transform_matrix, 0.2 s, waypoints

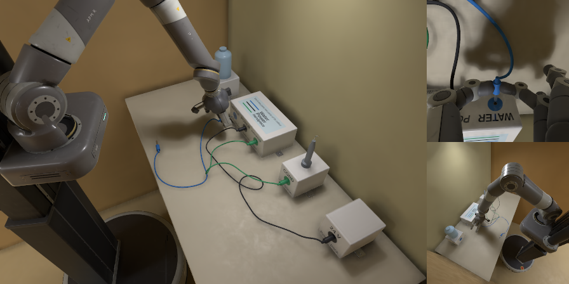R 545 300 49, 20 16 -97, -33 94 9, 7, tips 0 -18 157, 30 93 177, 0 12 160, -30 92 177. Base. Camera 441 -551 816, 5 69 -72, 99 -11 -3
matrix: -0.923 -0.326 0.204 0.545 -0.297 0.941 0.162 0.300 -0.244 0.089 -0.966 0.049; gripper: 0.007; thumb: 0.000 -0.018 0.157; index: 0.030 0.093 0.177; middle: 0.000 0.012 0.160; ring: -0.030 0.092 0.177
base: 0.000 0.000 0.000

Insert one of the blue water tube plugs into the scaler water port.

matrix: -0.925 -0.325 0.197 0.553 -0.298 0.942 0.154 0.302 -0.235 0.084 -0.968 0.049; gripper: 0.000; thumb: 0.000 -0.009 0.151; middle: 0.000 -0.003 0.152; ring: -0.030 0.093 0.177
